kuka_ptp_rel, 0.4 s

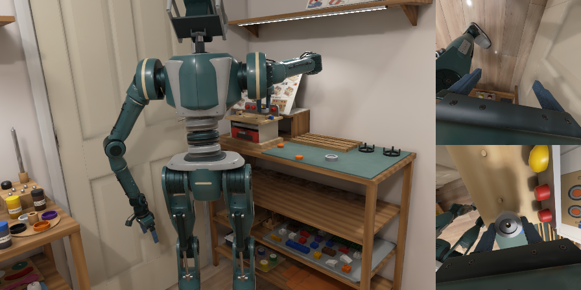R joints 97 50 -99 97 -85 85 2, 482 -242 1056, -1 2 -100, 70 -71 -3, 53. L joints -10 35 -54 52 -130 10 147, 130 328 514, 14 -14 -98, 72 70 0, 110. Torso joints 491. Base. Camera -1325 -215 1387, 95 12 -28, 11 -99 -6

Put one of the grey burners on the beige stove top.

R: PTP_REL {A1 -1.91, A2 -7.52, A3 -1.43, A4 -5.26, A5 -0.88, A6 -1.66, A7 -0.74}
R: GRIP(43.1)
L: PTP_REL {A1 -0.10, A2 0.09, A3 0.14, A4 0.20, A5 -0.11, A6 0.10, A7 0.05}
